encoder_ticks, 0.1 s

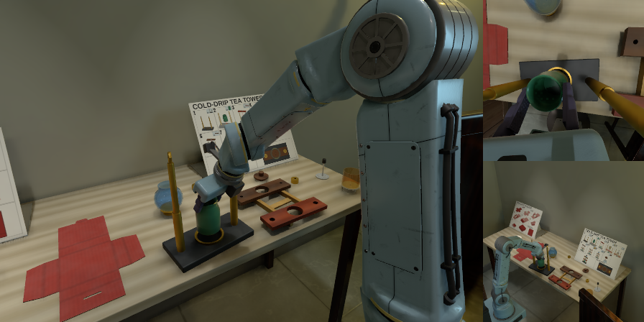R joints 19 9 22 122 4 26 150, 520 30 121, 47 14 -87, 29 -96 0, 51. Torso joints 308. Camera -17 282 477, 78 -48 -40, -52 -85 -1
2269,2148,2301,3431,2089,2341,3755,51,308

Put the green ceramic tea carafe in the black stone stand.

2274,2154,2305,3439,2100,2326,3744,41,308
